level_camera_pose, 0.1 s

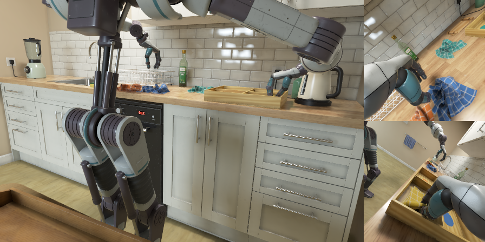R 477 170 1205, -22 97 12, -85 -25 47, 0, tips 20 45 154, 29 65 155, 6 65 156. L -194 44 1614, 0 100 1, -68 0 -73, 45, tips 22 -25 153, 30 -91 154, 6 -91 155. Base. Camera 1128, 1 25 97, 100 -3 0
R619543551478597512415475547000t500500500i500500500m500500500 L452511653500600501432500427045t500500500i500500500m500500500 B500500500

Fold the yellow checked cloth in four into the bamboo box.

R619542551t504529489i500484493m501490495 L452511653499600501432500427046
